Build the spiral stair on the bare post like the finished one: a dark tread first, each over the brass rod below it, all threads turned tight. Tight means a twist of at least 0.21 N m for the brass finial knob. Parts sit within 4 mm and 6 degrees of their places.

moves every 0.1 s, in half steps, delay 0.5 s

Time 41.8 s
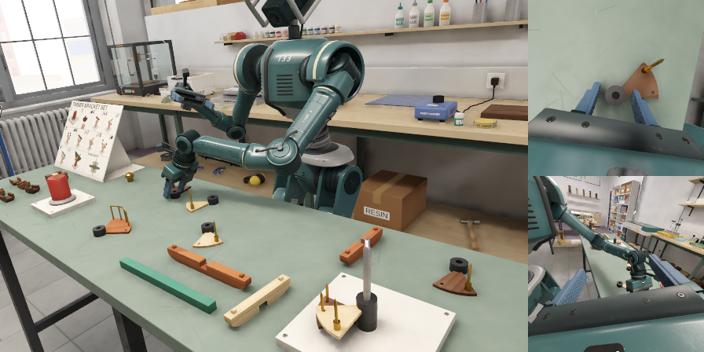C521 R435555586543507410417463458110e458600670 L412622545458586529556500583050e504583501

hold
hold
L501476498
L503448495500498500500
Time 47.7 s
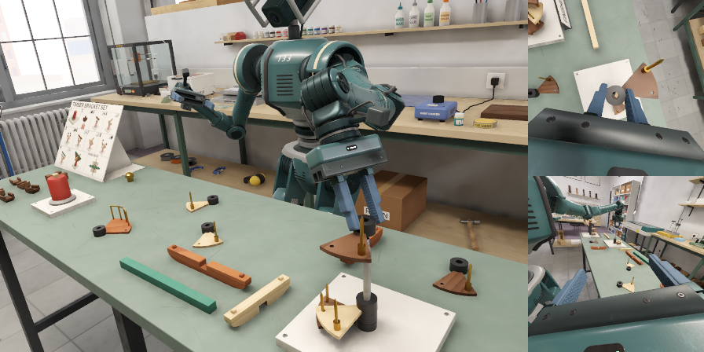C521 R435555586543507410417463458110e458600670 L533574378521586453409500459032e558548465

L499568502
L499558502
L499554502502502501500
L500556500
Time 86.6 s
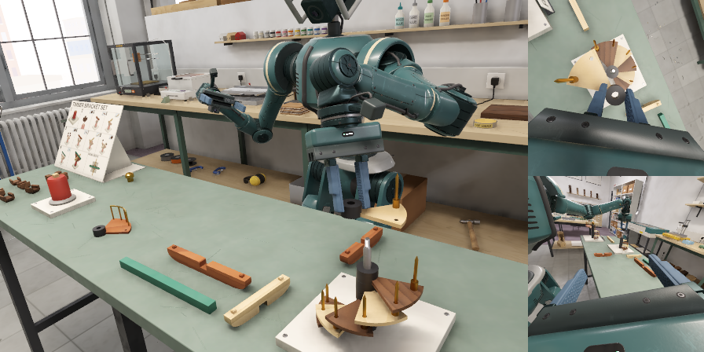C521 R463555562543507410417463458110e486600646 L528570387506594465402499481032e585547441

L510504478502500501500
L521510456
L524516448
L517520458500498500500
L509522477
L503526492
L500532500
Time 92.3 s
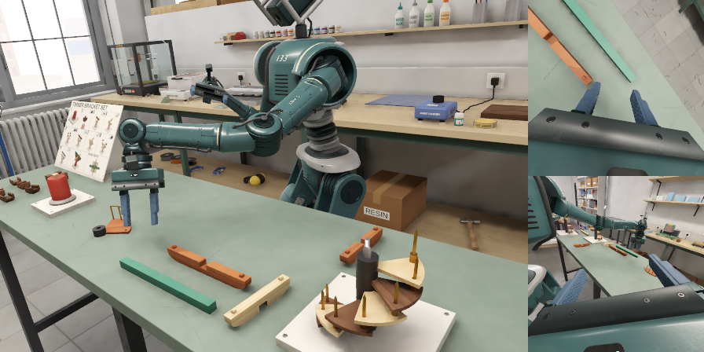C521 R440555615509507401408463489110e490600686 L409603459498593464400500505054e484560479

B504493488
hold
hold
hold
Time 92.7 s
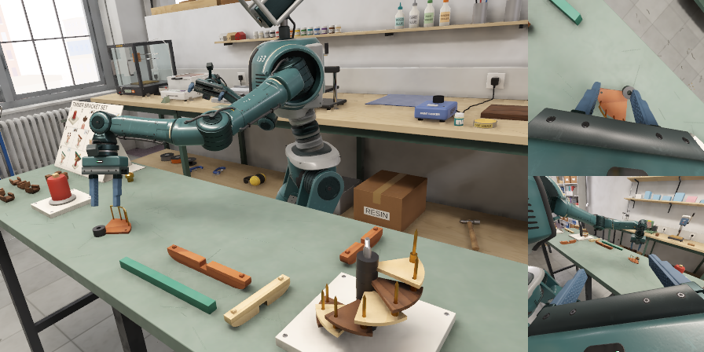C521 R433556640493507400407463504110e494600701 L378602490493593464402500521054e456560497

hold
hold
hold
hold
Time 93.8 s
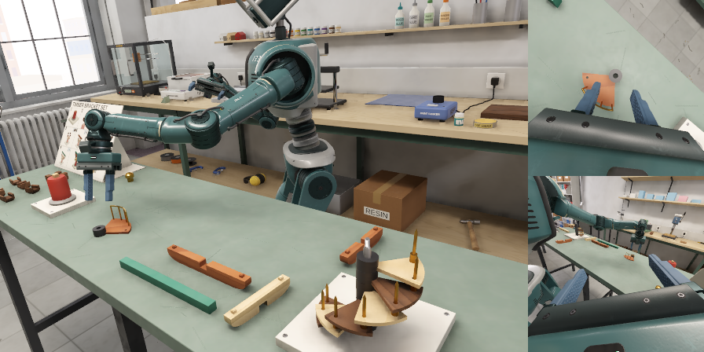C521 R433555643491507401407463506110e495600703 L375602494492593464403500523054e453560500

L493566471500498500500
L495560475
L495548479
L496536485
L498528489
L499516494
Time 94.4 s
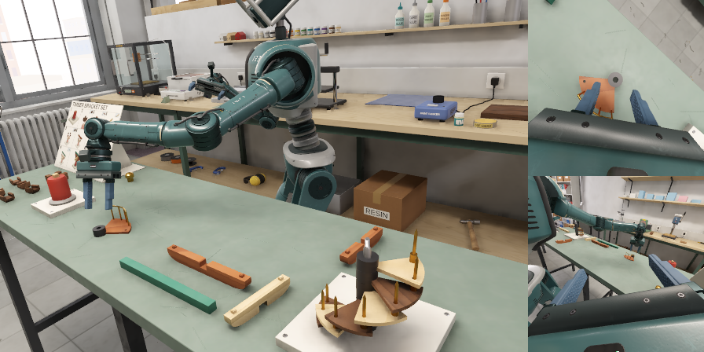C521 R433555643491507401407463506110e495600703 L374611490492593464402500522054e453562502

L499506497
hold
L500500500500500500467
hold
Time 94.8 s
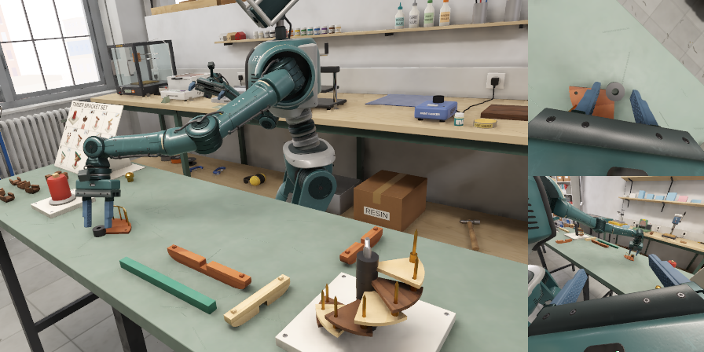C521 R433555643491507401407463506110e495600703 L373621486492593464402500522054e452564504

hold
hold
hold
hold
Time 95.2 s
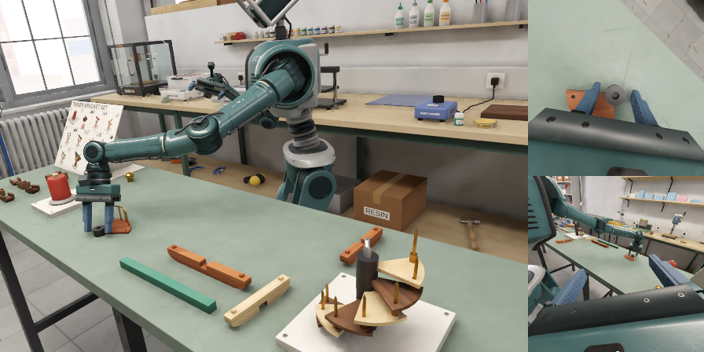C521 R433555643491507401407463506110e495600703 L373622486492593464402500522054e452565504

hold
L500498500
hold
hold
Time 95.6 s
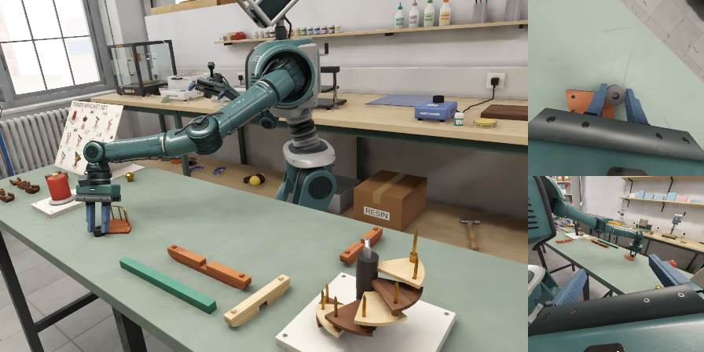C521 R433555643491507401407463506110e495600703 L373622486492593464402500522032e452565504

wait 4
L501500498
hold
hold
hold
L500476500
L500450500500502500500
L500424500500510500500
L501414503500520500500
L501414503500528500500
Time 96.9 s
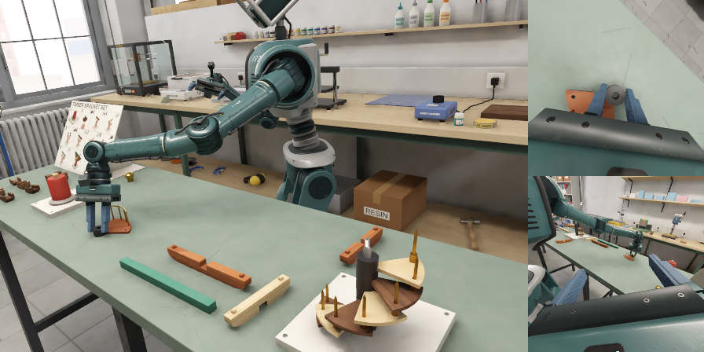C521 R433555643491507401407463506110e495600703 L373622486492593464402500522032e452565504

L501424503500534500500
L501430503501536498500
L501432503501538498500
L499432504500538500500
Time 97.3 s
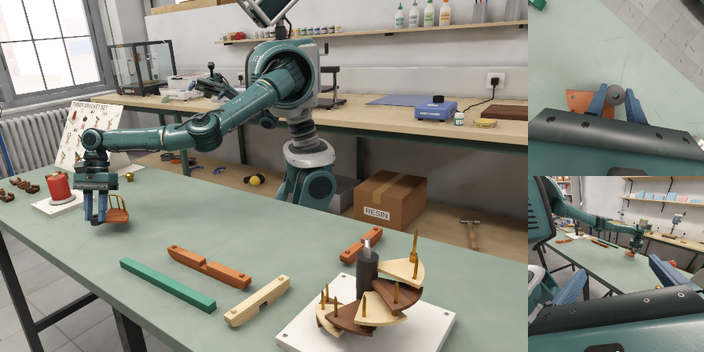C521 R433555643491507401407463505110e495600703 L373608486489593465404500529032e454560499

L499432504500536500500
L499432504500536500500
L501432503500536500500
L501432503500536500500
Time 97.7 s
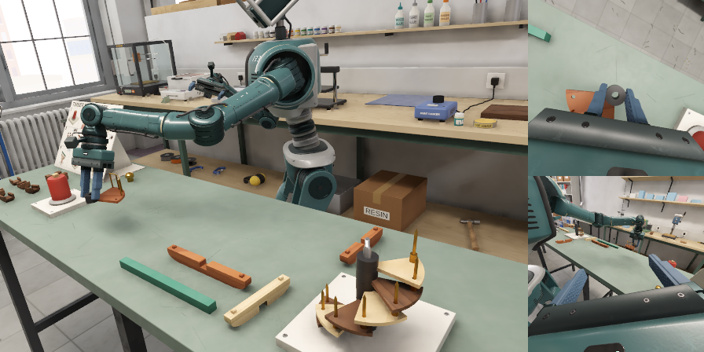C521 R433555643491507401407463506110e495600703 L373593486481593469414500552032e457555494

L501434503500534500500
L501450503500528500500
L501466503500520500500
L501482503500510500500
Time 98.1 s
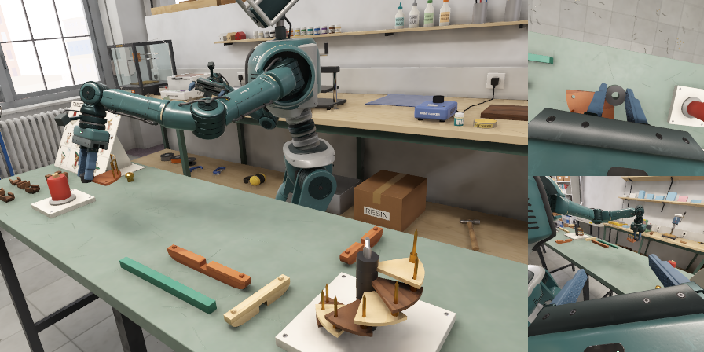C521 R433555643491507401407463506110e495600703 L373579487474593475431500572032e459549490

hold
hold
hold
B499502504
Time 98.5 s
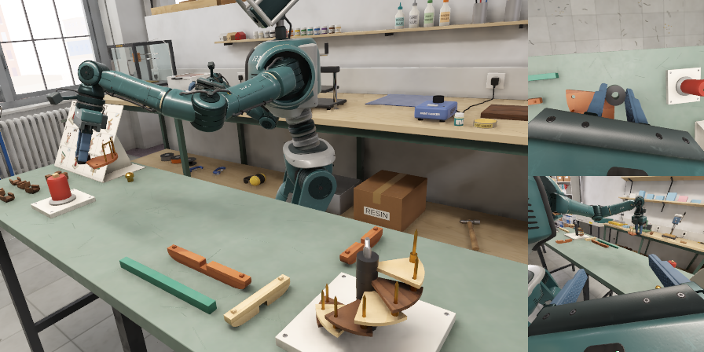C521 R433555643491507401407463506110e495600703 L373568488469593481447500585032e459545489

B496506516
B492511532
B488517548
B484521561
B482524569
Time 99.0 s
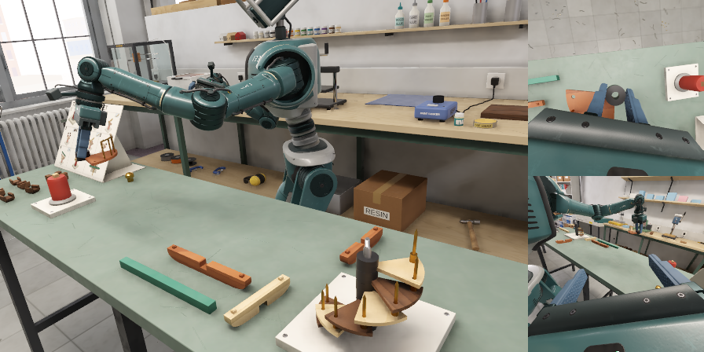C521 R433555643492507401407463505110e495600703 L374568488469593481448500585032e460545488

B481524572
L500498500 B482524570
B483522564
B486518553
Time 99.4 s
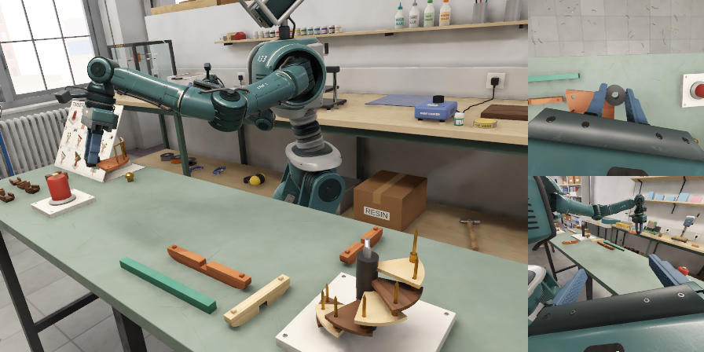C521 R435556622507507400407463491110e488600693 L399568460472593477436500577032e480545476

B490513538
B495507521
B499504511
B499506515
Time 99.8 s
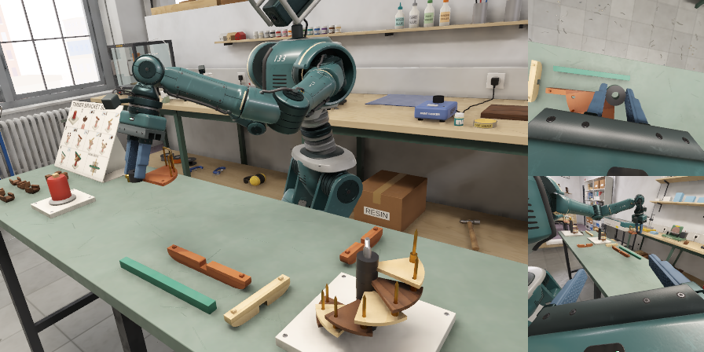C521 R441555597526507404411463473110e479600677 L438568431477593472422500563032e514545462

B497513530
B495520548
B494526561
B492529569
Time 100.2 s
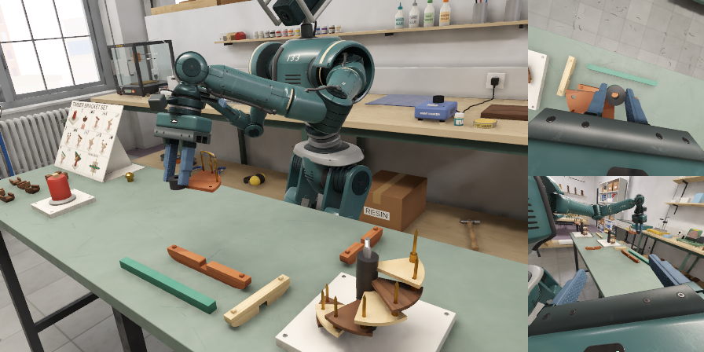C521 R444555590531507405413463468110e477600670 L450568424478593471419500558032e529545458

B492530572
B492529570
B493526563
B494522551
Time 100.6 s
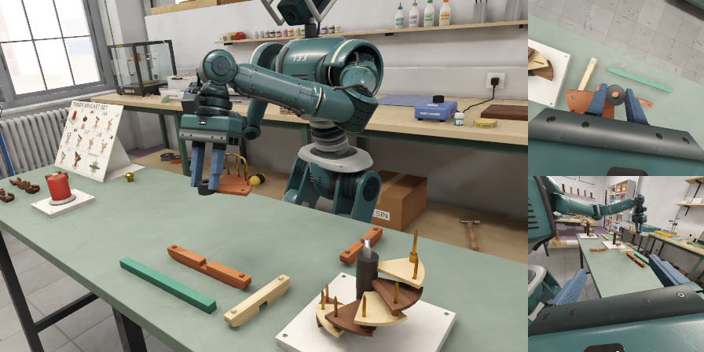C521 R449555573543507410417463458110e472600656 L475568409483593468412500548032e549544453

B496515537
B498508520
hold
hold
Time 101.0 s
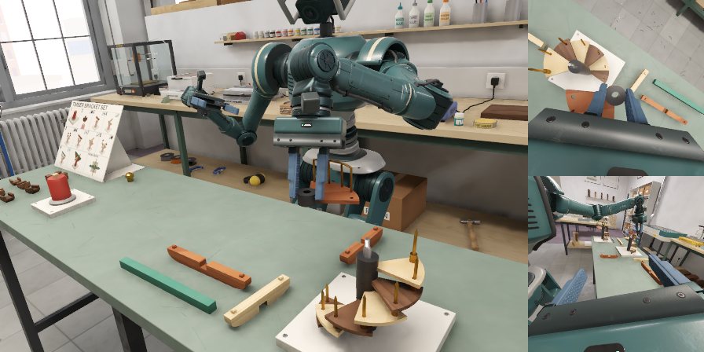C521 R463555547560507420427463442110e469600633 L521568391489593465404500529032e585545449

hold
hold
hold
hold
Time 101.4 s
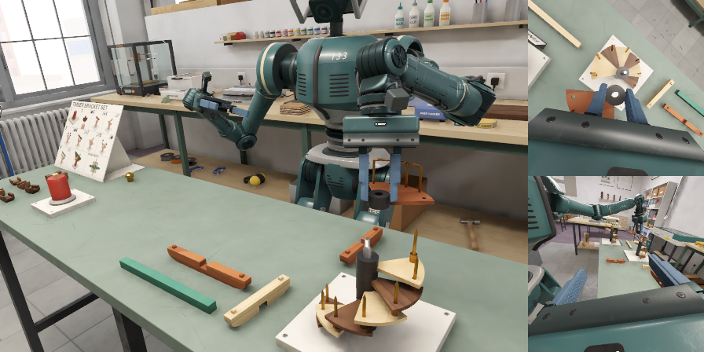C521 R469555539565507425431463437110e469600625 L538568388491593465403499523032e598545450

hold
hold
hold
hold
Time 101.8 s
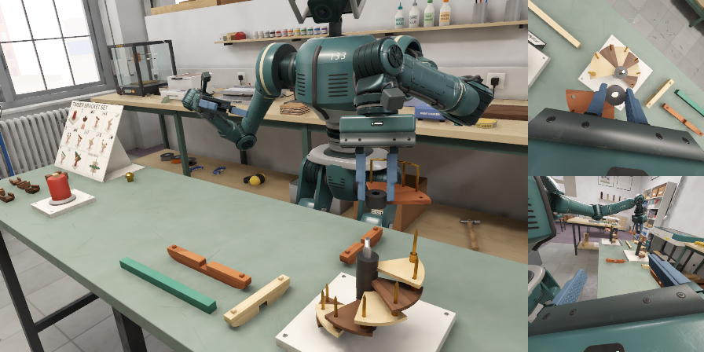C521 R469555539565507424431463437110e469600625 L537568388492593465403500523032e597545450

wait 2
L487506476
L474512453
L469518447500502500500
L475520456
L486524475
L494526491
L500532500
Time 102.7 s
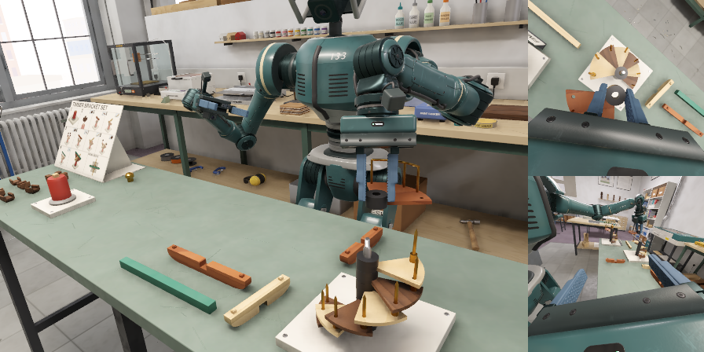C521 R469555539565507424431463437110e469600625 L535569383492593465403500523032e592543449

L500534500
L500536500
L500536500
L500534500
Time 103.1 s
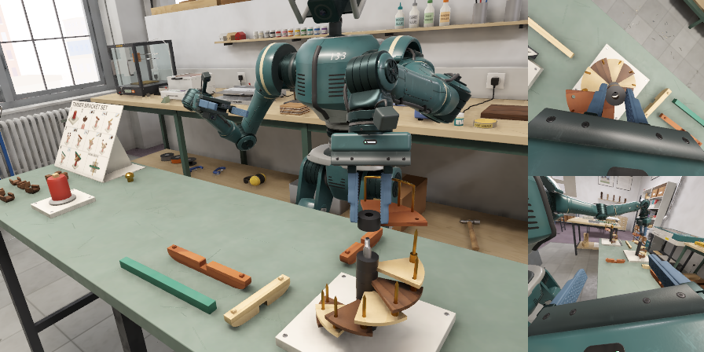C521 R469555539565507424431463437110e469600625 L532573377491593465403500523032e586543450

L499528502
L500518500
L500504500500500500518
hold
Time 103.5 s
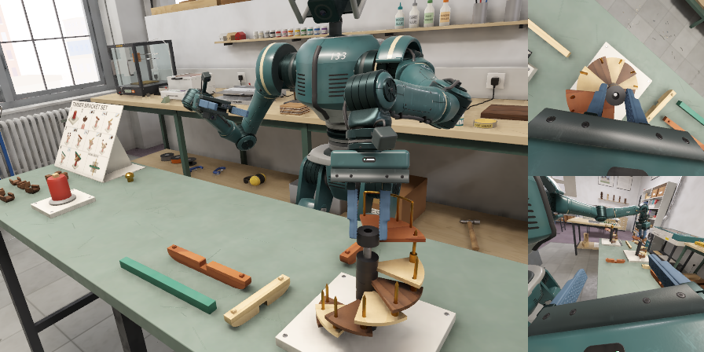C521 R469555539565507424431463437110e469600625 L532580377491593465403500523032e587546450

L500500500
hold
hold
hold
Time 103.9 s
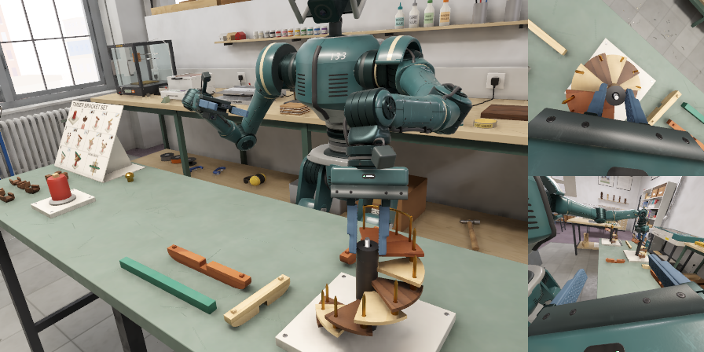C521 R469555539565507424431463437110e469600625 L532584377491593465403500523032e587548450

hold
hold
hold
hold
hold
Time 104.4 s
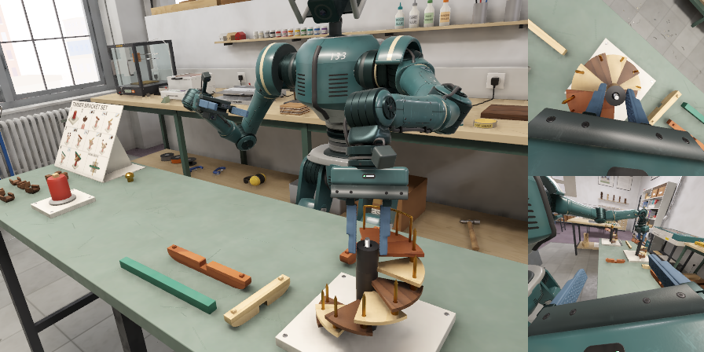C521 R469555539565507424431463437110e469600625 L532584377491593465403500523043e587548450

L497500501
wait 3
L503476509500500500504
L505450521
L503422534
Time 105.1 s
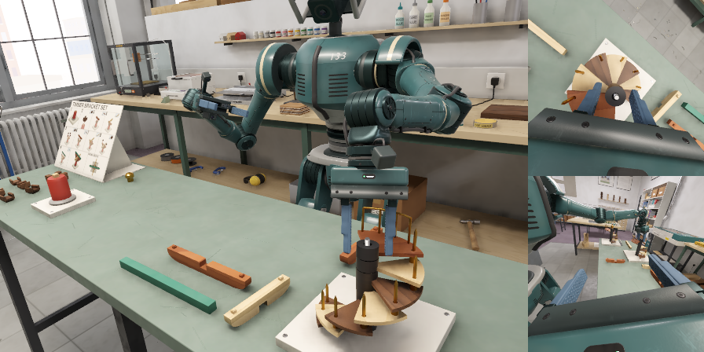C521 R469555539565507424431463437110e469600625 L532585377491593465403500523050e587548450

L499416548503502499500
L481434572508504498500
L463462591512504496500
L450488599515506496500
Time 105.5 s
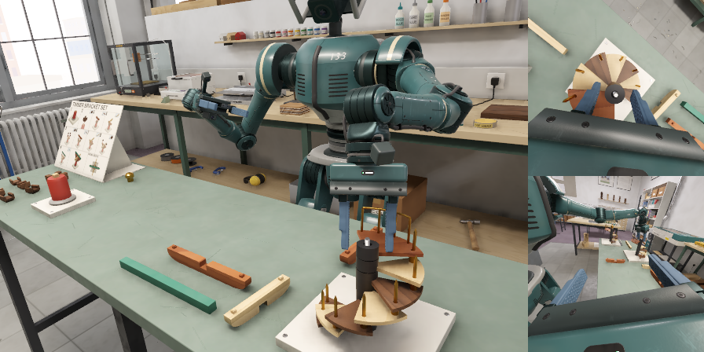C521 R469555539565507424431463437110e469600625 L532580379491593465403500523054e589547450

L446506602516506494500
L449528598516506494500e476512503
L451546595516508494500e482508502
L456562588519508494500e486506503
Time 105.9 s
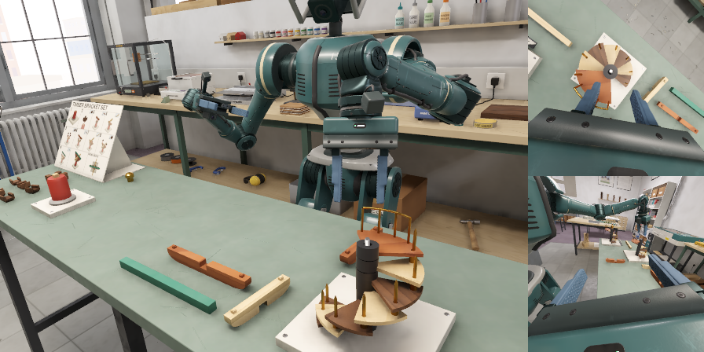C521 R469555539565507424431463437110e469600625 L528567393491595469403500525054e590543449

L460572582518506495500
L463580574516506494500
L465586571516506494500
L466586566515506496500
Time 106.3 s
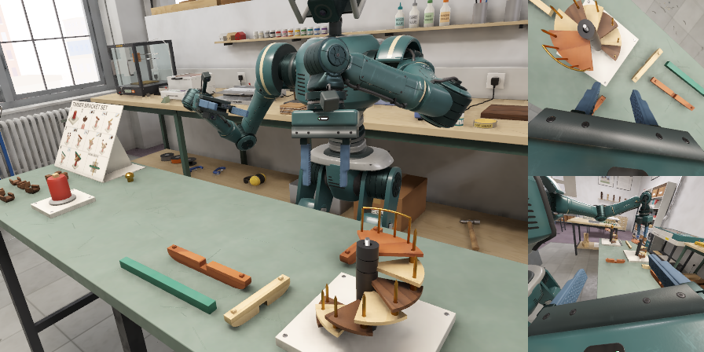C521 R469555539565507424431463437110e469600625 L517571413494598480405500530054e586545450

L468584563515506496500
L475566551512506496500
L482546536507504497500
L491524520503502499500
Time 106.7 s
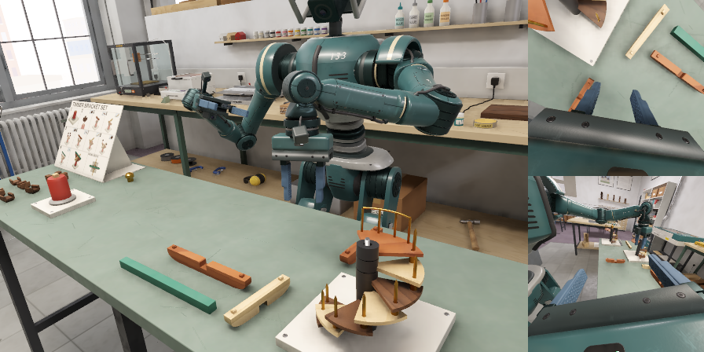C521 R469555539565507424431463437110e469600625 L509587429497600491406500534054e581551451

hold
hold
hold
hold
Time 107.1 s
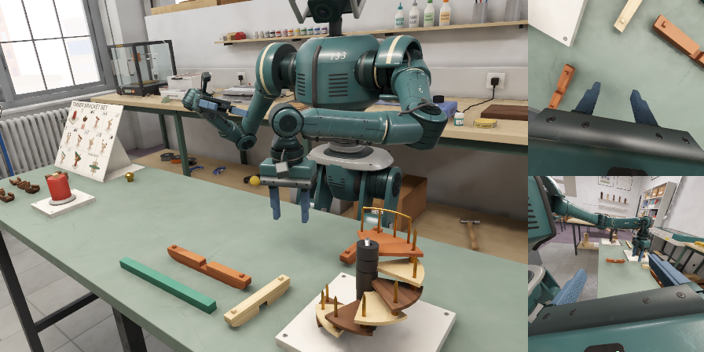C521 R469555539565507424431463437110e469600625 L504602440500600500407500538054e577558454

B500499499
B501497492
B502492480
B504486464
B505480450
B505475439
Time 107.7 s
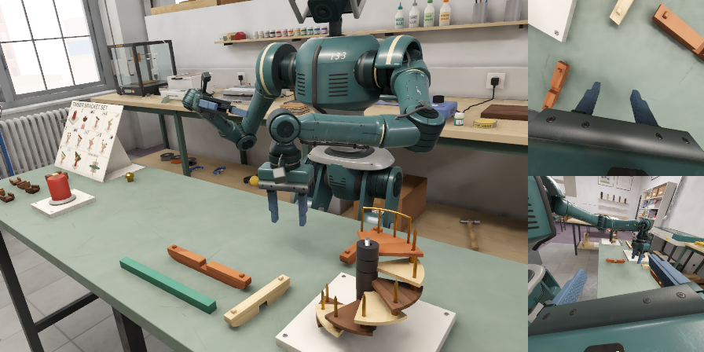C521 R469555539565507424431463437110e469600626 L503602441500600500408500538054e576558454

B506472430
B506470425
B506469423
B506469425
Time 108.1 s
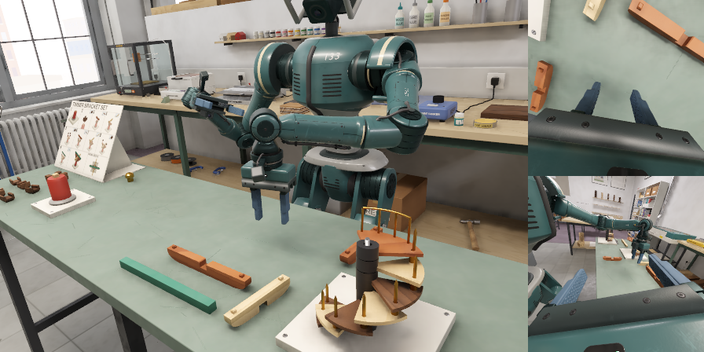C521 R461555549558507419426463444110e469600635 L487602448500600500411500546054e561558455

B506472430
B505476438
B504480449
B504485462
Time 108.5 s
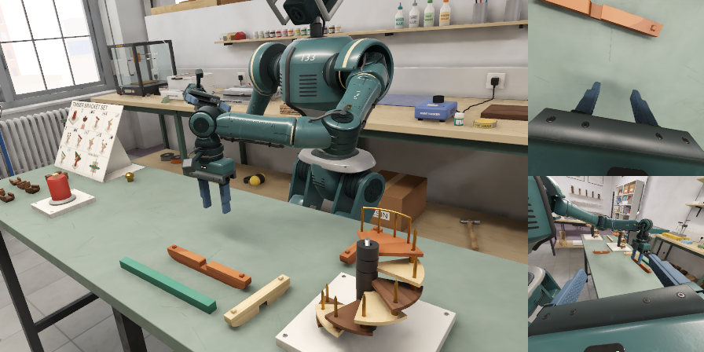C521 R448555576540507408416463461110e474600658 L452602472500600500423500564054e525558463

L501500498 B503491477
B502496488
B503495486
B507490470
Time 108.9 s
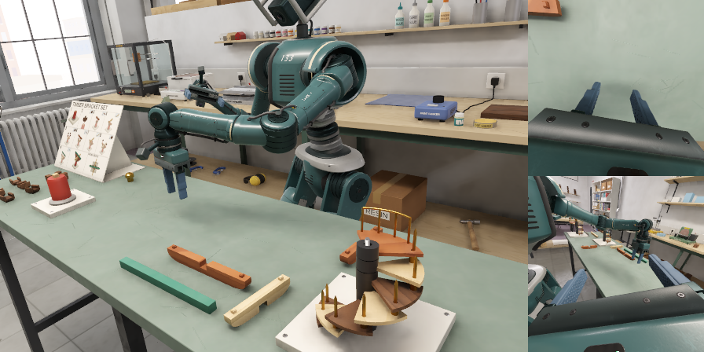C521 R441556601522507403410463477110e481600677 L426602498500600500436500577054e496558476

B511484452
B514480440
B515479436
B514480441
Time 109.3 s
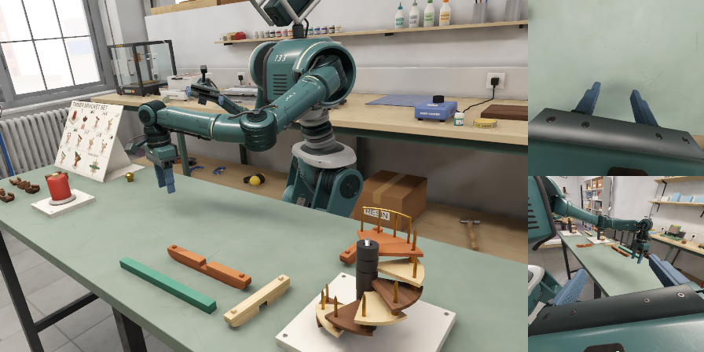C521 R440555609516507402409463483110e484600682 L418602507500600500441500581054e488558480

B511484453
B507490471
B503496486
B504497485
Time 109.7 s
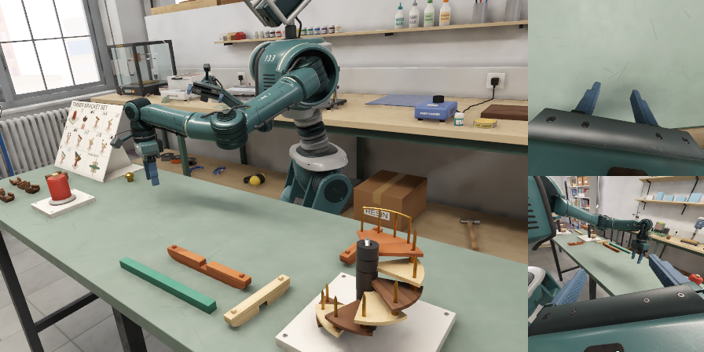C521 R436555628501507400407463496110e491600694 L399602530500600500453500589054e464558494

B510493469
B516487450
B519484439
B520483437
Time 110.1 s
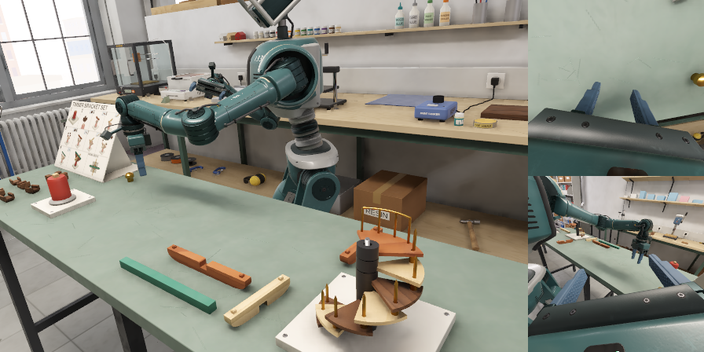C521 R435556641491507401407463505110e497600701 L389602547500600500462500593054e450558504

B518485442
B514488454
B508493472
hold
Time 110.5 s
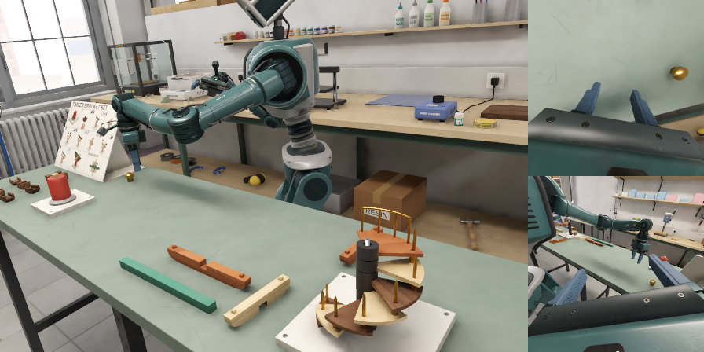C521 R434556655479507402408463517110e504600707 L377602568500600500474500597054e433558518

hold
hold
hold
hold
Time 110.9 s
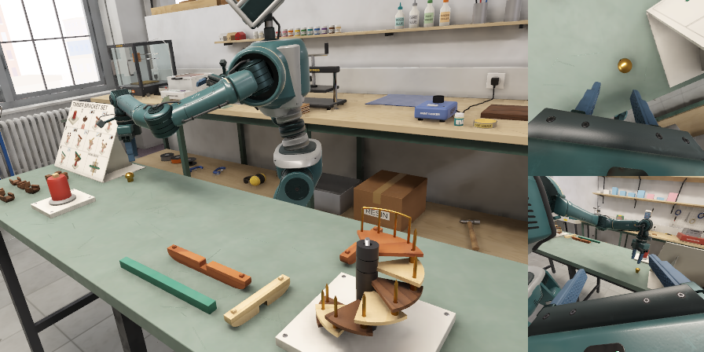C521 R436556671466507406412463529110e512600713 L368602592500600500487500599054e416558535

hold
hold
hold
hold
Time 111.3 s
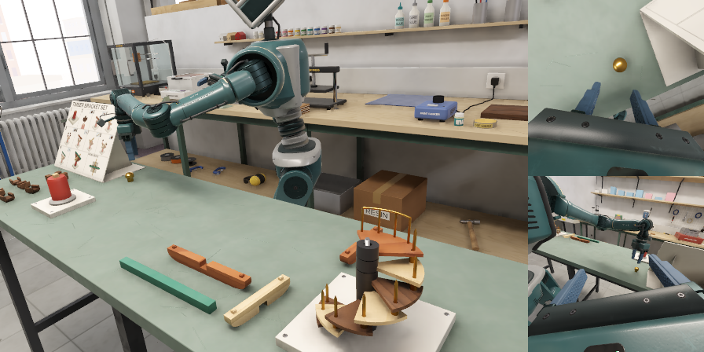C521 R436555671466507406412463529110e512600713 L368602592500600500487500599054e416558535

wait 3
L488518499
L477538498
L468558497
L465566498
L477562498
L488550499
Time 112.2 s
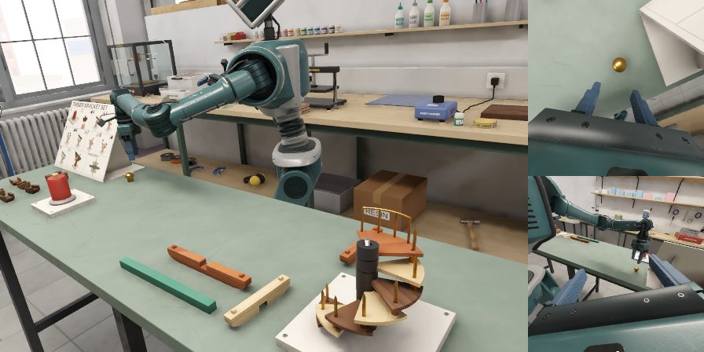C521 R436555671466507406412463529110e512600713 L367603592500600500487500599054e416558535

L497538501
L500530500
L500516500
L500506500
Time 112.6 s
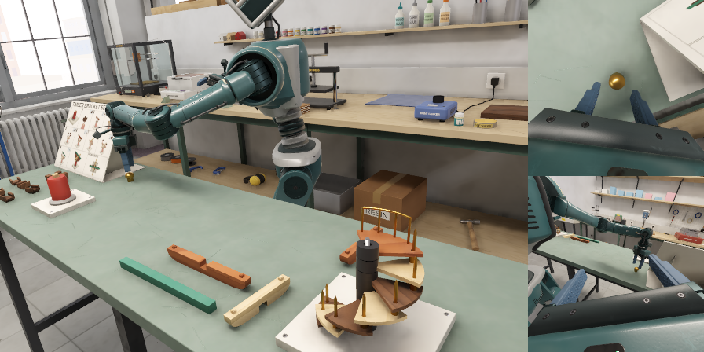C521 R436555671466507406412463529110e512600713 L361616591500600500487500599054e416562540

hold
L500500500500500500465
hold
hold
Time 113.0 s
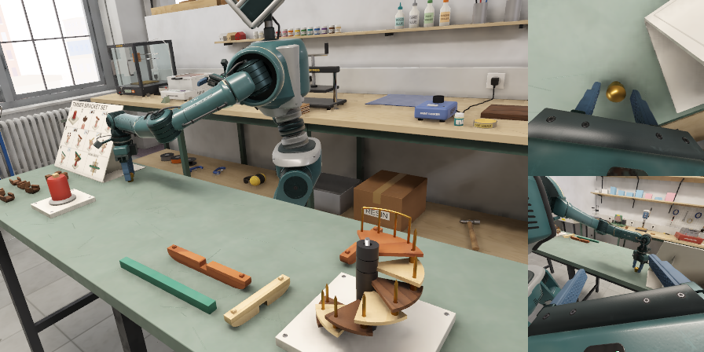C521 R436555671466507406412463529110e512600713 L361622591500600500487500599054e416564541

hold
hold
hold
hold
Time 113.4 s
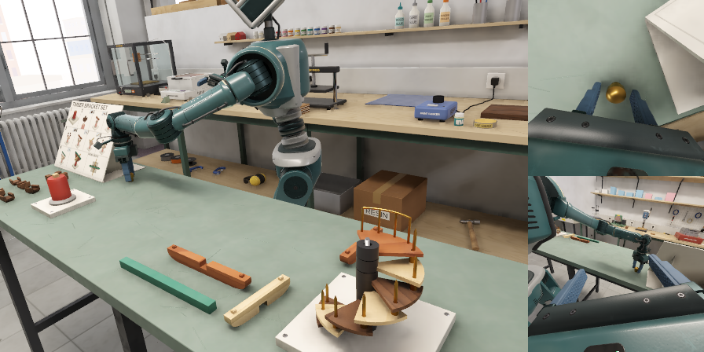C521 R436555671466507406412463529110e512600713 L361622591500600500487500599043e416564541

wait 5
L499474497
L499448494500498500500
L497426473500490500500
L497424449500480500500
L493428422500472500500
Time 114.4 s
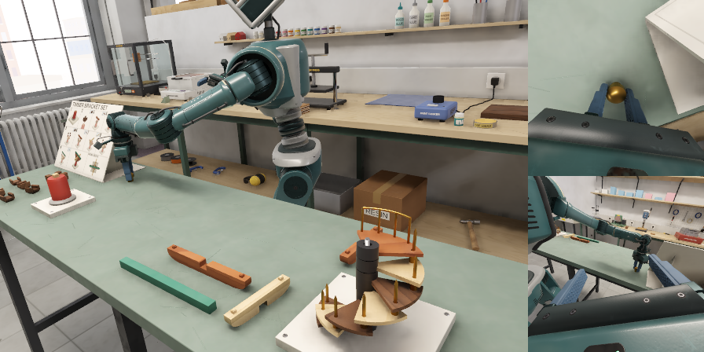C521 R436555671466507406412463529110e512600713 L361622591500600500487500599031e416564541

L492440409501468498500
L491446401501464498500
L491446401500464500500
L491446401498464499500
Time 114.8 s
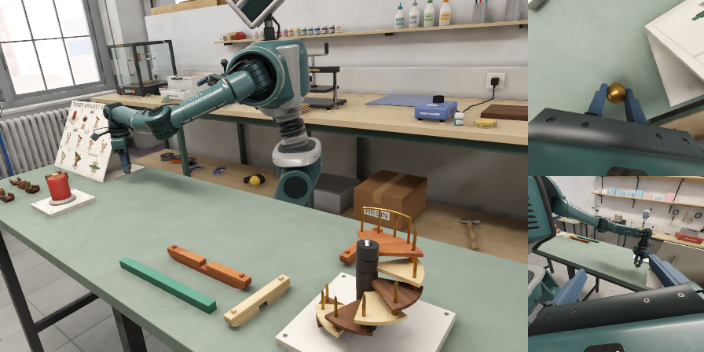C521 R436555671466507406412463529110e512600713 L360609586499600500481500598031e416559535

L492446402498464499500
L491446401500464500500
L491446401500464500500
L490446403500464500500
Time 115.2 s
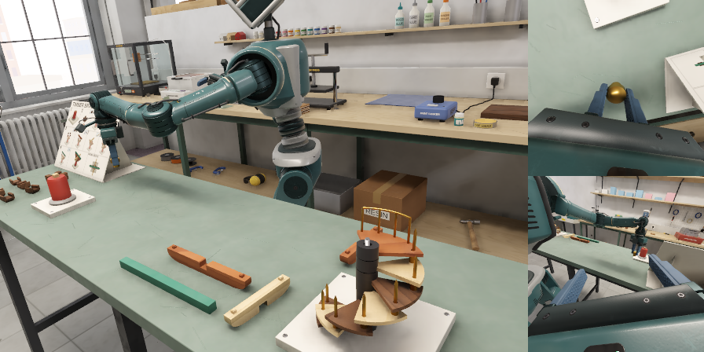C521 R436555671466507406412463529110e512600713 L359597566500600501457499590031e419554523

L491446404500466500500
L490446403500466500500
L491446401500464500500
L491446401499464502500
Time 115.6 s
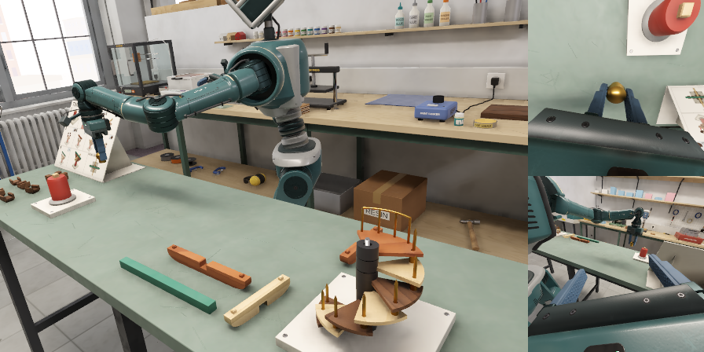C521 R436555671466507406412463529110e512600713 L357586546500600501435499576031e423549514

L492450407499466502500
L493458427500474500500
L495470448498482499500
L498484474498490499500
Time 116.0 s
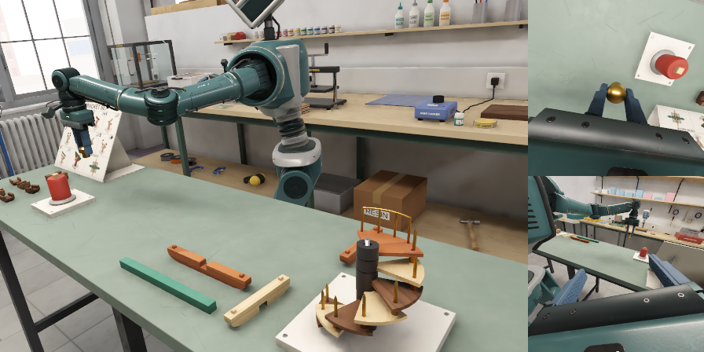C521 R436555671466507406412463529110e512600713 L355574523500600501416499555031e426542510

hold
L500500500
hold
B499501501
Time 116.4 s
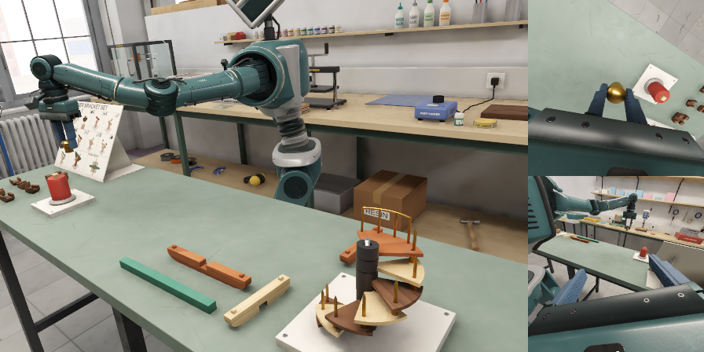C521 R436555671466507406412463529110e512600713 L354566510500600501409499540031e425536509

B494504511
B485510529
B475516547
B469520556
B469520555
